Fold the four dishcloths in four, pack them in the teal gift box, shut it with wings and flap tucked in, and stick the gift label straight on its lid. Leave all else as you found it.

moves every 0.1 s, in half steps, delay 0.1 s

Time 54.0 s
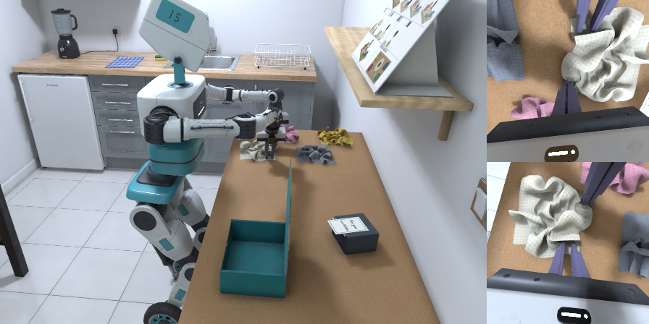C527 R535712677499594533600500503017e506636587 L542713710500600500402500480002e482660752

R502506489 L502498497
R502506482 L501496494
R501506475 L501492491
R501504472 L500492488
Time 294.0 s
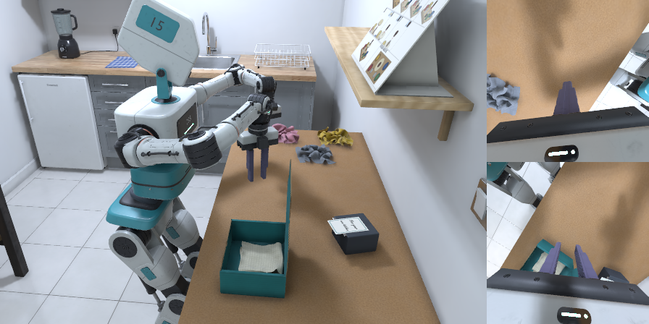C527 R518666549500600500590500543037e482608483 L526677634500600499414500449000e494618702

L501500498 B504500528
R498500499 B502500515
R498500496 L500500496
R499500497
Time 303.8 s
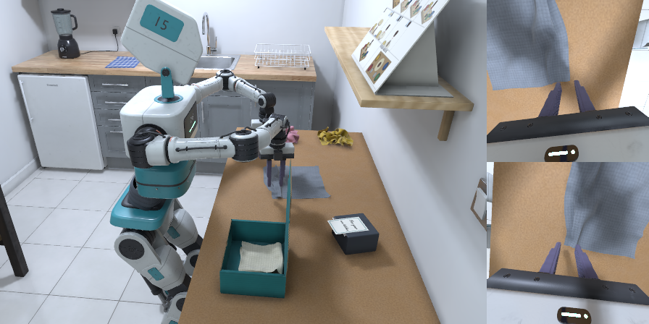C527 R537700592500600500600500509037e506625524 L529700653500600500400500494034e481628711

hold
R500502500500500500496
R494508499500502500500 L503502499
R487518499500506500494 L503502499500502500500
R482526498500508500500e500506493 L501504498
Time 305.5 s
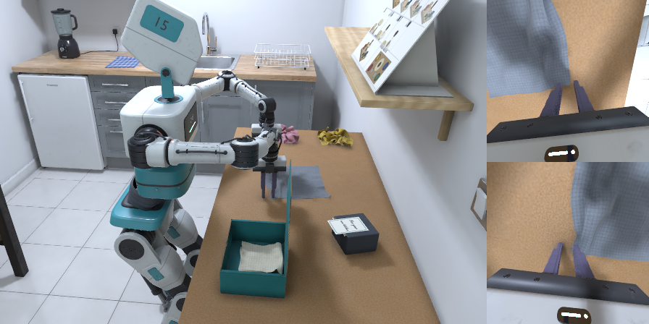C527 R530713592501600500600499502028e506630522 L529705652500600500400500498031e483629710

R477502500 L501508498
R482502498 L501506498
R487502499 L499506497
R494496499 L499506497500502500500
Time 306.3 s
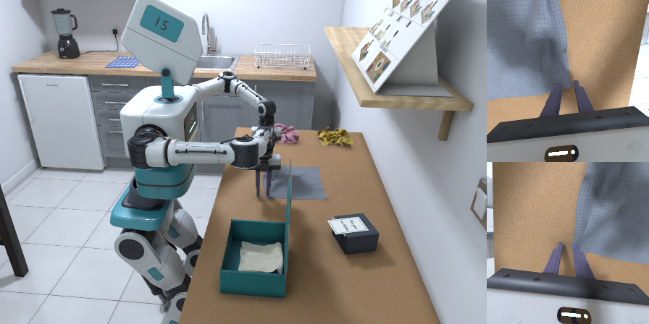C527 R525711592501600500600499502028e506629520 L529708651500600500400500501031e484630710

hold
hold
hold
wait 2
R510498499
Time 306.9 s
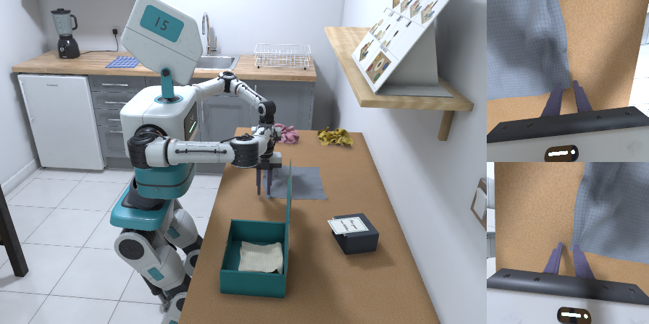C527 R526710592500600500600500502028e506628521 L529708651500600500400500501028e484630710

R520498498500500500497
R524498499 L500502500
R524498499e500494507
R522498499
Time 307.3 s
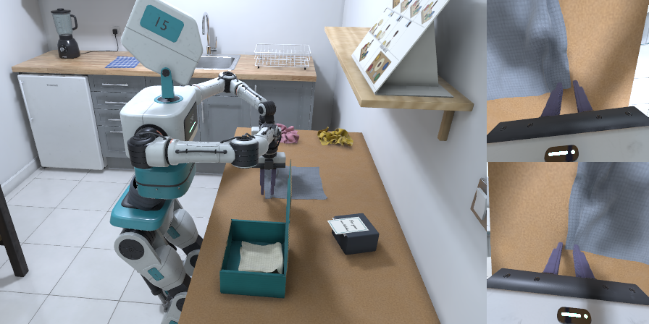C527 R530710592500600500600500502028e506629521 L529708651500600500400500501028e484630710

R516500500500500500500
R507508500
R502516501
R500520500
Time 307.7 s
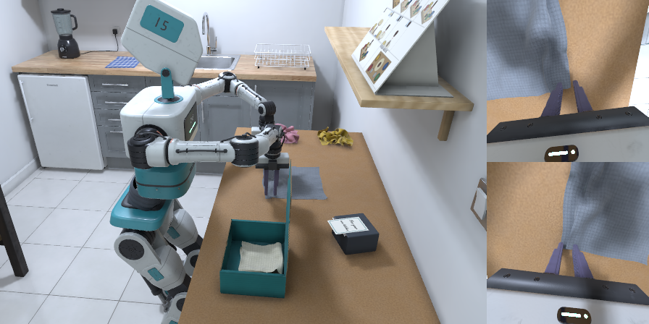C527 R532711592500600500600500502025e506628523 L529708651500600500400500501028e484630710

R500520500
R500512500
R500504500500500500506
R498502499 L500500500
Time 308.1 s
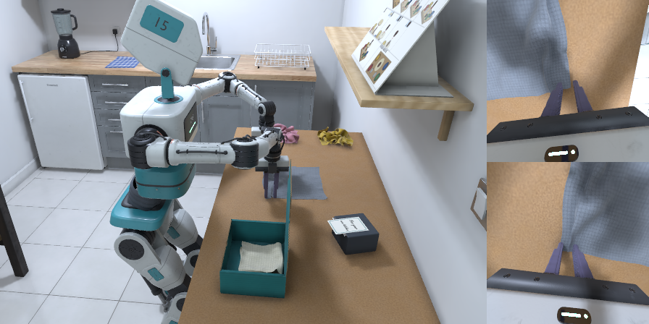C527 R532714592500600500600500502025e506630523 L529708651500600500400500501028e484630710

R496502500500500500512
R493502500
R491502499500500500506
R491504499
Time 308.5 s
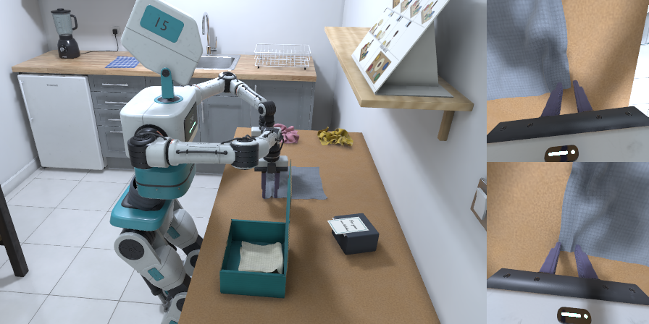C527 R531714592500600500600500502043e506630523 L529708651500600500400500501028e484630710

R493504500500500500506
R491504499
R491504499499500502506
R491504499
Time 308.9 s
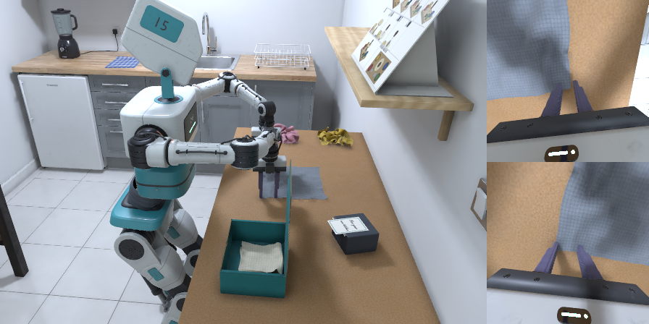C527 R530714592501600500600499502054e506630522 L529708651500600500400500501028e484630710

R491502499
R493496500
R496490500
R497482501
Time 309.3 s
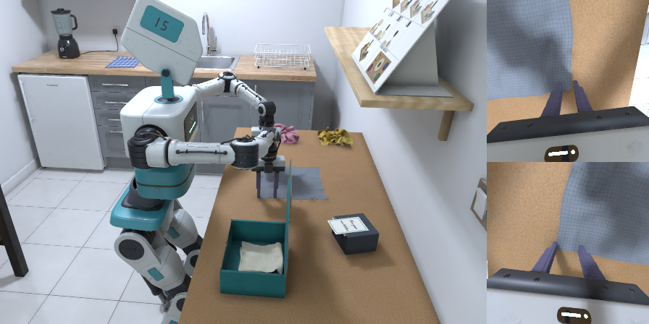C527 R529713592500600500600500502055e506630522 L529708651500600500400500501028e484630710

R497480501500500500491
R493484500
R490490501500500500482
R486494501
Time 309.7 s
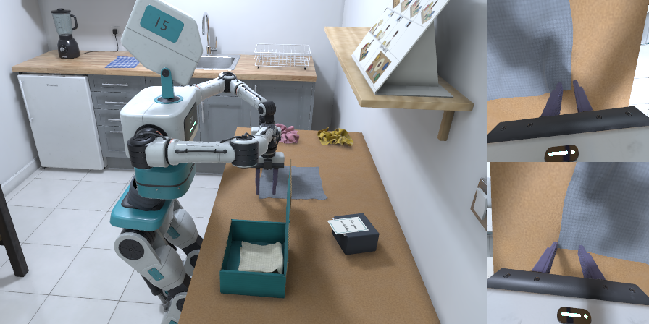C527 R527709592500600500600500502043e506628521 L529708651500600500400500501028e484630710

R483496501500500500492
R485496502
R490498501
R494500501
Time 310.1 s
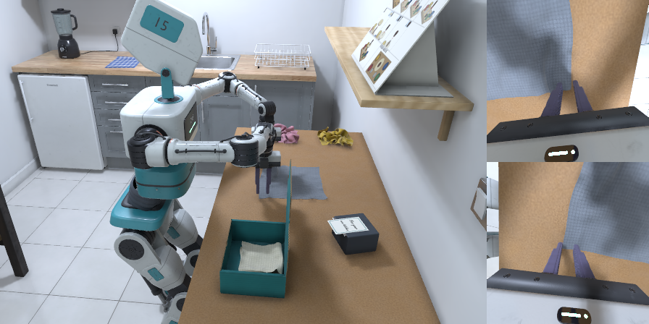C527 R524709592500600500600500502028e506627521 L529708651500600500400500501028e484630710

R497500501
hold
hold
R496506500500502500500e499496497 L500506500500504500500
R492514498500504500500e500498500 L500514500500508500500
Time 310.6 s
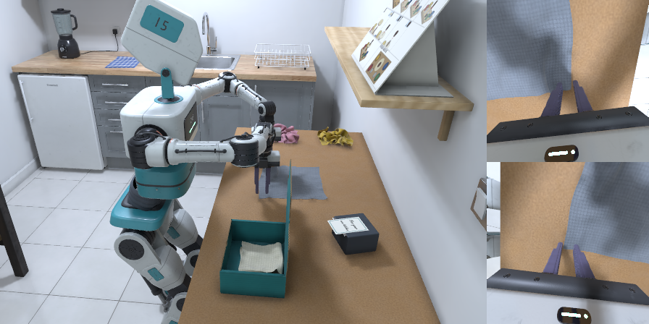C527 R524708592500600500600500502028e506627520 L529708651500600500400500501028e484630710

R494516499 L500518500
R498516499 L500516500
R498516499 L500514500
R500514500 L500514500
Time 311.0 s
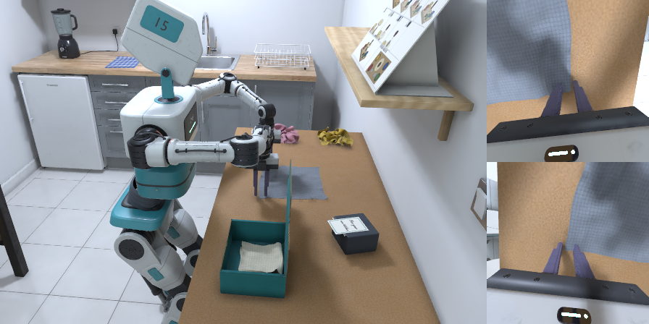C527 R522712592500600500600500501028e506628520 L529712651500600500400500504028e484631710

R500510500 L500512500
R500508500 L500508500
hold
hold
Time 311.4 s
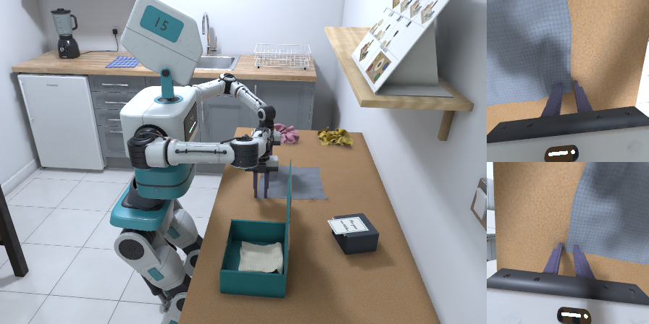C527 R522714592500600500600500501028e506629521 L529714651500600500400500504028e484632710

R500504500500500500496 L500504500500502500496
hold
hold
R500504500501500503500
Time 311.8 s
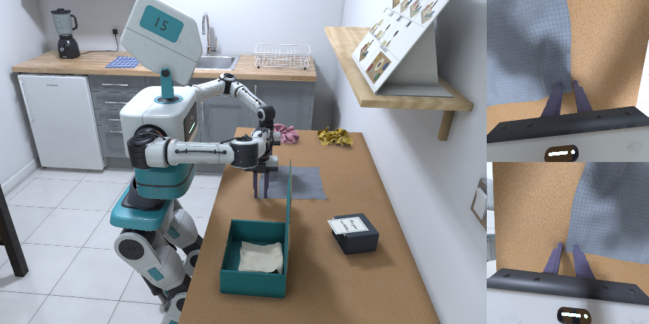C527 R522714592501600500600499500027e506629521 L529714651500600500400500505027e484632710

R498504499501500503496 L497504501499500502497
hold
L497504501499498502497
R497504501499500502497
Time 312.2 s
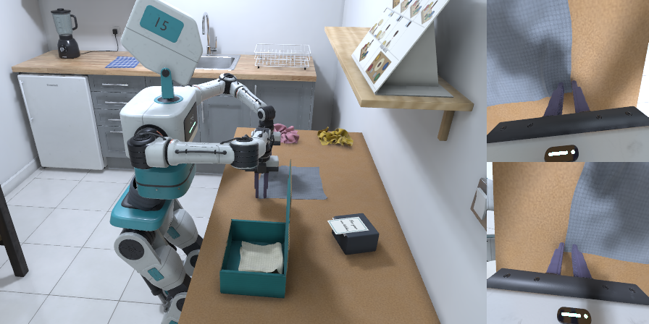C527 R523714592501600500600499500021e506629520 L529714651501600500400501505021e484632710

L499504502502500501497
R497504501499500502497
hold
R498504499 L500504500499500502500
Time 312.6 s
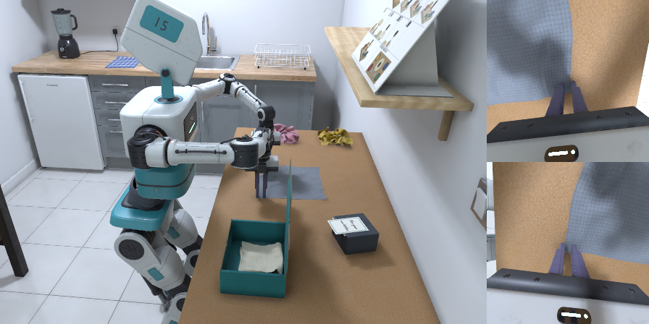C527 R523714592500600500600500500016e506629521 L529714651501600501400500505017e484632710

R498504499500500500497 L500504500499500502496
hold
hold
R500504500501500503497 L499504502500500500496
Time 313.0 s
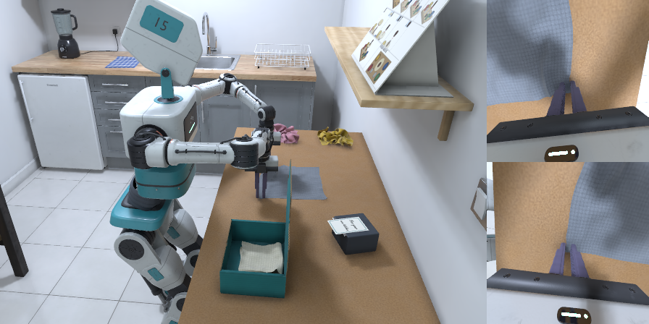C527 R523714592501600500600499500014e506629520 L529714651500600500400500505014e484632710

R500504500501500503497
L500504500
hold
R500504500500500500496 L500504500500500500496
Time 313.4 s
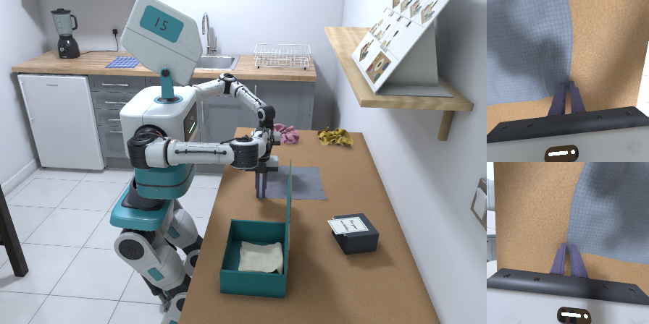C527 R522714592500600500600500500012e506629520 L529714651500600500400500505011e484632710

hold
hold
hold
R501504498
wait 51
R501500498 L500500500
R501494498 L500492500
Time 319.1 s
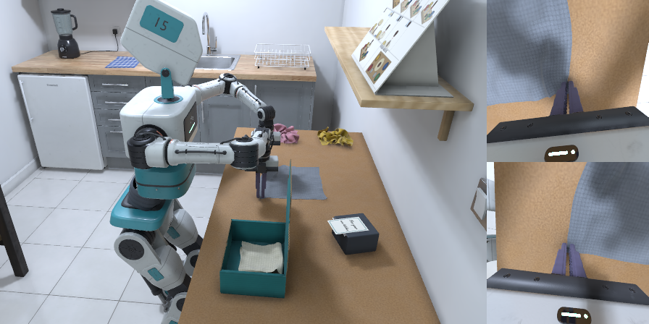C527 R522714592500600501600500500008e506629520 L529714651501600500400501505006e484632710

R501486498498500499495 L500484500499500502495
R500476500 L498476499
R499476502500500500494 L500476500
R499480502 L500480500
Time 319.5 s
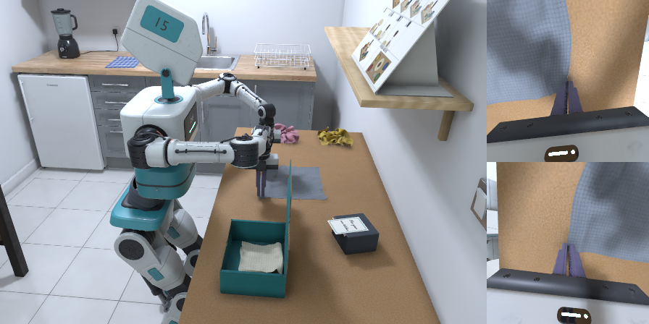C527 R522711592500600500600500500006e506628520 L529711651500600500400500505005e484631710

R499486502 L500486500
hold
hold
hold
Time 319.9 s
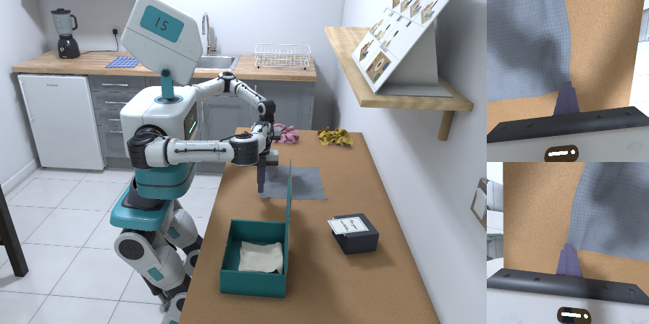C527 R522707592500600500600500500000e506626520 L529707651500600500400500505000e483630710

R503500499500500500513 L503500499500500500513
R506500499500500500527 L504502500500500500527
R506502499 L507502500
R507504500500500500540 L507502500500500500532
R508502498 L506502499
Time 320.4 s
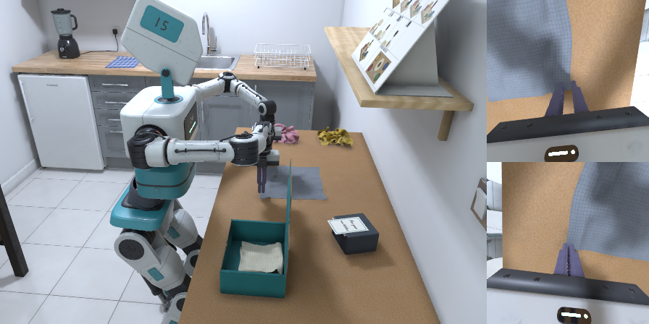C527 R523708592500600500600500500015e506626520 L530708651500600500400500505027e484630710

R506502499 L504502500
hold
hold
R500500500
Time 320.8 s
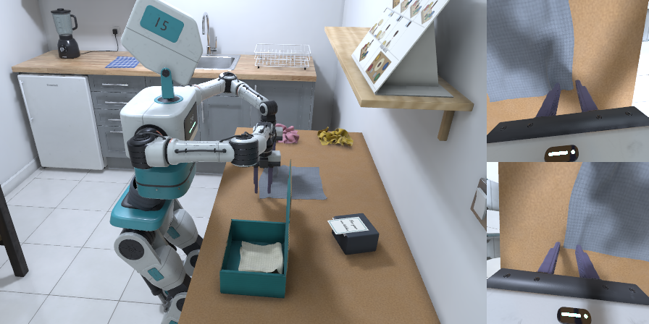C527 R524708592500600500600500500040e506627520 L531708651500600500400500505040e485630709

hold
L500502500
R502508501500506500500 L500510507500504500500
R502518504500510500500 L502518513500506500500
R502520504500508500500 L504518509501504498500
R502516501 L501516503
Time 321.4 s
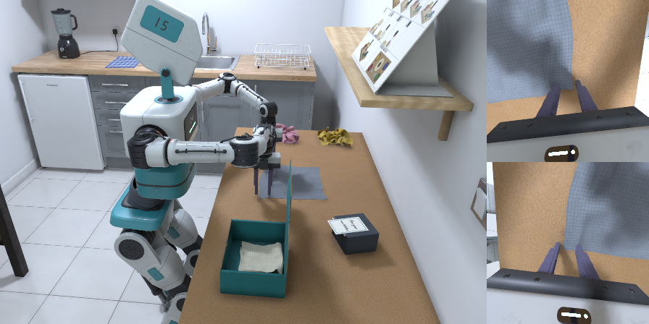C527 R525711592500600500600500496040e506628521 L531710653500600500400500508040e484631710

R500514500 L498516499
R500514500 L500514500
R500512500 L502510501
R500508500 L500506500
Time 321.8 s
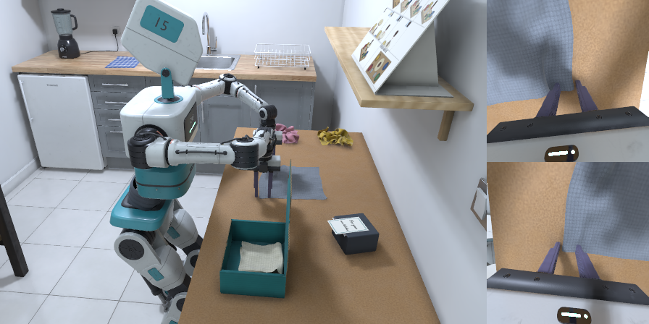C527 R525714592500600500600500495040e506630521 L531714653500600500400500508040e484632710

L500504500
hold
R500504500499500502497 L500504500499500502497
hold
hold
